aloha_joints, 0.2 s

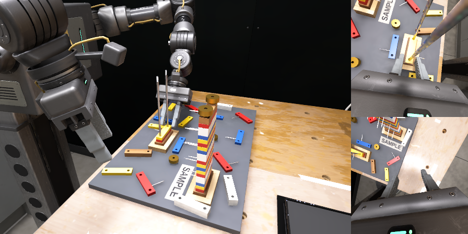R joints 140 62 -117 134 -74 16 -43, 425 -348 218, 27 13 -95, 44 -90 0, 60. L joints 102 22 -117 113 -26 7 -97, 451 -8 68, -9 -62 -78, -99 14 0, 29. Torso joints 705. Base. Camera 612 -628 436, -19 86 -48, 98 21 -1
[1.773, 0.390, -2.050, 1.968, -0.457, 0.125, -1.692, 0.27, 2.447, 1.075, -2.050, 2.346, -1.295, 0.280, -0.753, 0.54, 0.705, 0.000, 0.000, 0.000]

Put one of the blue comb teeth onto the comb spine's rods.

[1.797, 0.446, -2.055, 1.994, -0.467, 0.154, -1.710, 0.27, 2.447, 1.074, -2.050, 2.347, -1.294, 0.281, -0.751, 0.54, 0.705, 0.000, 0.000, 0.000]
